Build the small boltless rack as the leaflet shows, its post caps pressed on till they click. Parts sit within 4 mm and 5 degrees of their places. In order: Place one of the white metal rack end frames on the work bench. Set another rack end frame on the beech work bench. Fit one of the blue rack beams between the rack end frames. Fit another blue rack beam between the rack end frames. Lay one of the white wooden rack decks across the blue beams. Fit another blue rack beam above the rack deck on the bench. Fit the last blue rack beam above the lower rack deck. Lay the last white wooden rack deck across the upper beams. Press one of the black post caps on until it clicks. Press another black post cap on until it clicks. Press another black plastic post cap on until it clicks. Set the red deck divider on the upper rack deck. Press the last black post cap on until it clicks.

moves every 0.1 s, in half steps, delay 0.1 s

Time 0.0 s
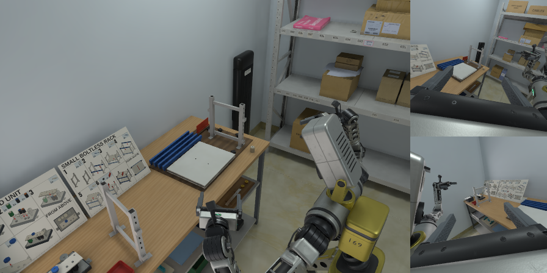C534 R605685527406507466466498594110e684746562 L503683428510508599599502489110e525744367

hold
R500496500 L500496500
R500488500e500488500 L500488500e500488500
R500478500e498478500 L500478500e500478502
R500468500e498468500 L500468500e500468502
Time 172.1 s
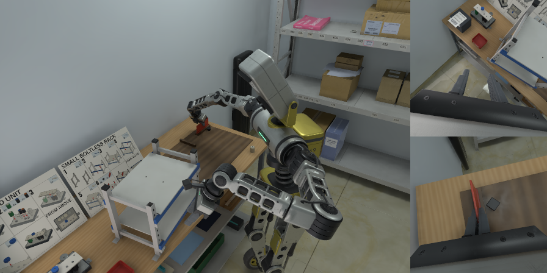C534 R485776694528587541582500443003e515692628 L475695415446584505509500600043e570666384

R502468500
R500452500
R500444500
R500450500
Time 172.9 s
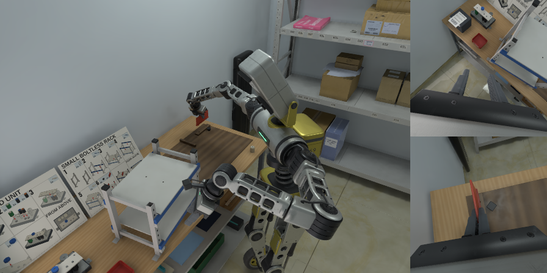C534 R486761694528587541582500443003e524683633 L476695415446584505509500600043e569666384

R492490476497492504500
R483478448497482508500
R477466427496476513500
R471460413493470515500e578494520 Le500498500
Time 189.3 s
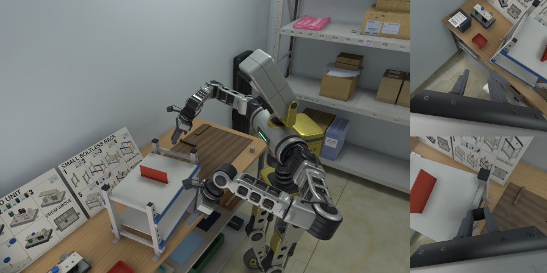C534 R450706541452587489478500598025e496675614 L476695415446584505509500600043e569666384

R488480394500468502500e450482430
R488484394498468502500
R490484395498468500500
R490482395500468500500
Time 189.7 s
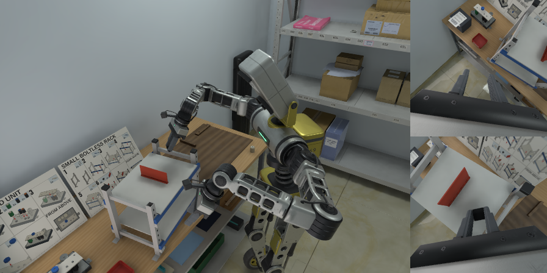C534 R448703520455587479458500591025e486672598 L476695415446584505509500600043e569666384

R490482395500468502500
R491486393498466502500
R490490395498466500500
R490496395500468500500
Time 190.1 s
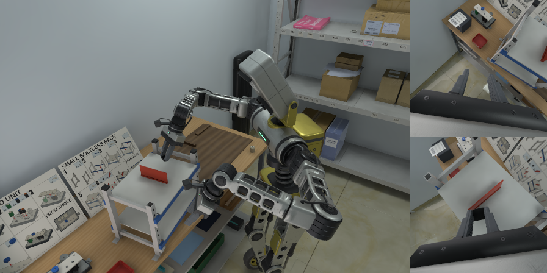C534 R445699497462587468436500577025e479670580 L476695415446584505509500600043e569666384

R490498395500468502500
R490500395498468502500
R490502395498468502500
R490508399500470502500
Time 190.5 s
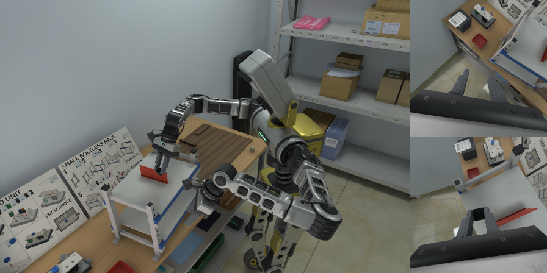C534 R443699473471587460419500559025e478670560 L476695415446584505509500600043e569666384

R489514405500474500500
R488526429498482500500
R488532455498490502500
R489522480
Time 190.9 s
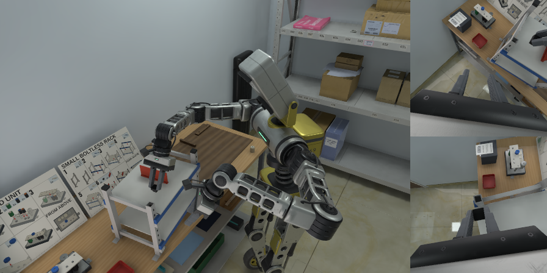C534 R441704454478587455410500543025e481672543 L476695415446584505509500600043e569666384

hold
hold
hold
hold
R492506486
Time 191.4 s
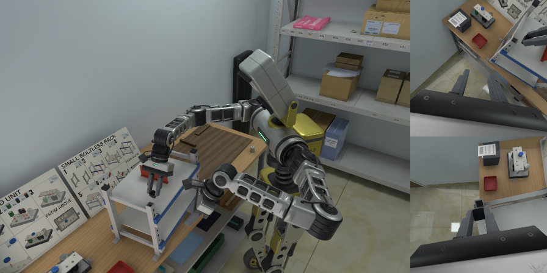C534 R440705453478586455410500543025e481673543 L475695415446584505509500600043e569666384

R484510475
R485512471
R486512477500502498500
R490512488
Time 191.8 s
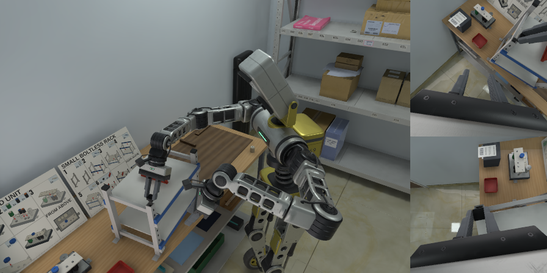C534 R437708448479587455410501544025e484673534 L476695415446584505509500600043e569666384

R497512495
R498514500500500502500
R500516500
R500516500
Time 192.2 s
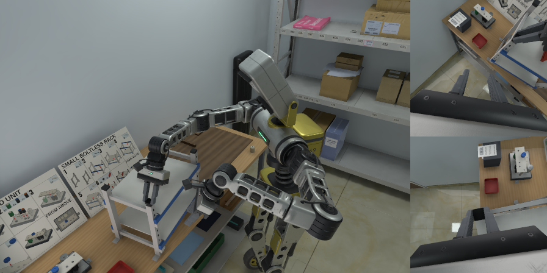C534 R436710447478587455410500544025e484675534 L476695415446584505509500600043e569666384

R500516500
R500518500
R500522500
R500516500
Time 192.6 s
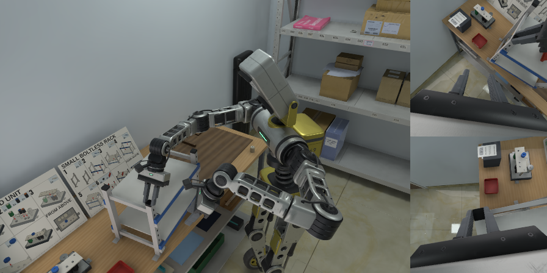C534 R436711447477586454410500544025e484675534 L476695415446584505509500600043e569666384

R500510500
R500504500
R500498500
hold
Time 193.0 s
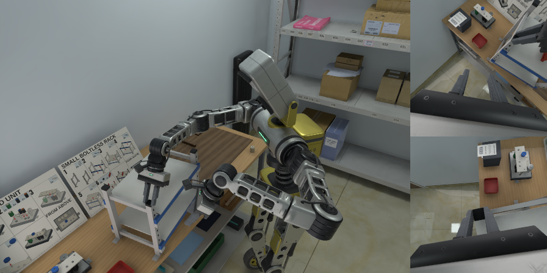C534 R436711447478587455410500544025e484675534 L476695415446584505509500600043e569666384

hold
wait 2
R500498500500500500515
hold
hold
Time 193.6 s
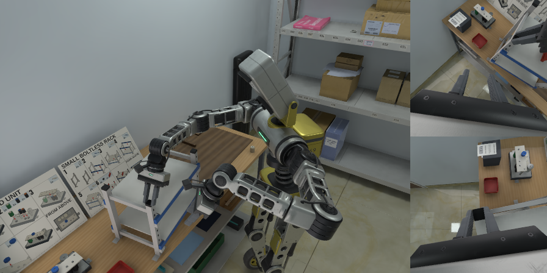C534 R436711447478587456410500544039e484675534 L475695415446584505509500600043e569666384

R500500500
R503490507
R507470516
R518452526500500500505
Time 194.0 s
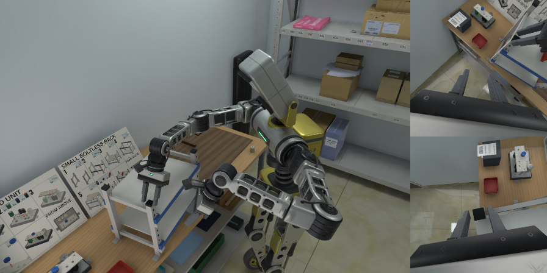C534 R437709448478587456410500544040e483674536 L475695415446584505509500600043e569666384

R533442532
R551444535500500500510
R565450534
R575454534500500498510
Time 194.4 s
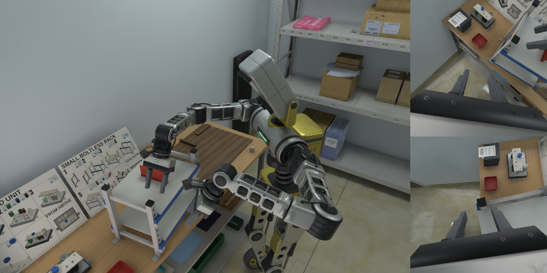C534 R446697455477587455410499544055e480668547 L475695415446584505509500600043e569666384

R578456532
R568462528500500498505
R553470524
R534482514
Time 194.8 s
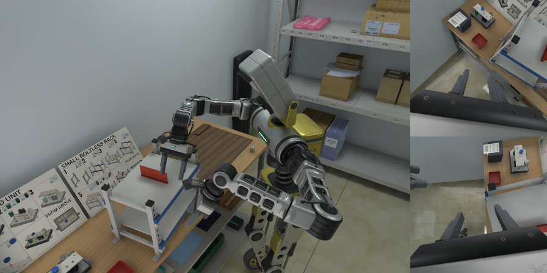C534 R461688462478586455410500544070e479664555 L476695415446584505509500600043e569666384

R515492505
hold
hold
hold
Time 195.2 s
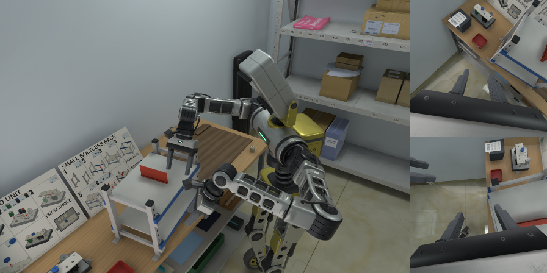C534 R464687463478587455410500544070e479663556 L476695415446584505509500600043e569666384

hold
hold
hold
hold
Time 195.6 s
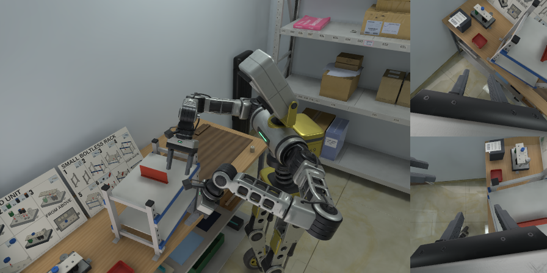C534 R464687463478587455410500544070e479663556 L476695415446584505509500600043e569666384

hold
hold
